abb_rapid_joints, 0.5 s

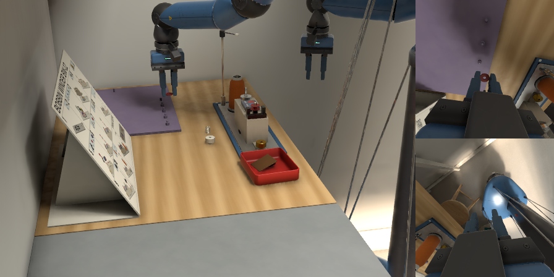R joints -10 -28 121 0 -93 80, 259 -186 911, 0 0 -100, -94 -34 0, 33. L joints -11 32 50 0 -81 -39, 602 111 898, 0 0 -100, -77 -64 0, 21. Torso joints 831. Base. Camera -351 1471 1480, 47 -78 -41, -86 -51 -3
T_ROB_R: MoveAbsJ [-9.6,-28.2,120.8,-0.1,-92.6,79.7], vmax, fine, tool0;
T_ROB_R: g_MoveTo 32.8;
T_ROB_L: MoveAbsJ [-11.3,31.8,49.6,0.1,-81.2,-38.8], vmax, fine, tool0;
T_ROB_L: g_MoveTo 21.1;
Set_torso [830.6];
Set_base [0.0,0.0,0.0];

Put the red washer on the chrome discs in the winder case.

T_ROB_L: MoveAbsJ [-13.2,13.1,86.3,0.9,-99.3,-36.7], vmax, fine, tool0;
T_ROB_L: g_MoveTo 16.3;
Set_base [0.0,-0.1,0.0];
